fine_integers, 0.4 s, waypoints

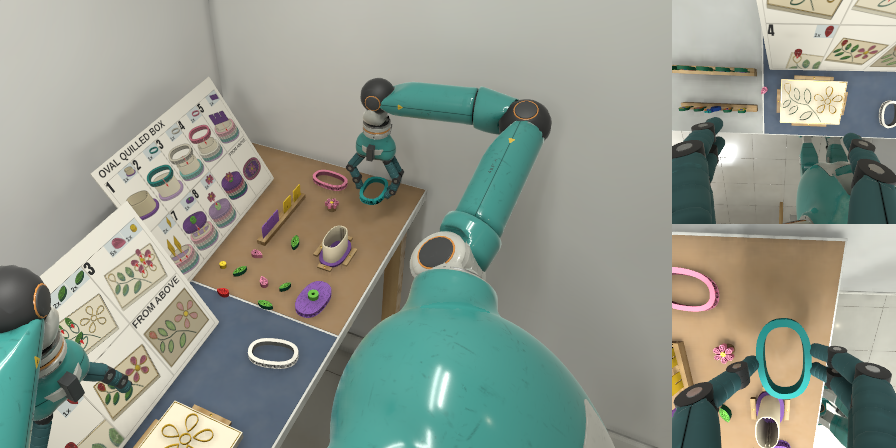R 363 -535 86, 0 0 -100, -100 -10 0, 53, tips 0 -35 145, 12 35 146, -12 35 146. L 399 277 261, 0 0 -100, 0 -100 0, 126, tips 0 75 145, 12 -74 147, -12 -74 147. Base. Camera -52 467 915, 34 -67 -66, -89 -45 -1
36289,-53492,8588,-23268,21082,3,5329,0,-3547,14507,1152,3479,14616,-1152,3505,14611,39944,27727,26057,-31412,-11,3,12610,0,7513,14545,1152,-7404,14656,-1151,-7404,14655,0,0,0

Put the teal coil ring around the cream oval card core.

39141,-37571,8162,-22522,21991,-19,3836,0,-2173,14220,1152,2416,14427,-1152,2433,14427,39982,27729,26041,-31416,-13,5,12610,0,7513,14545,1152,-7404,14655,-1151,-7404,14655,-15,-8,0
